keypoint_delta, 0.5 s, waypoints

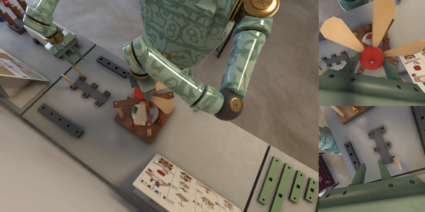R -342 650 500, 28 96 -8, -67 13 -74, 36. L -33 574 310, 0 100 1, 45 1 -89, 67. Base. Camera 832, 4 92 40, 100 -5 0

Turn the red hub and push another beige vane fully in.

R495537507427517524441503512 L499500500496500509505500491 B500500500
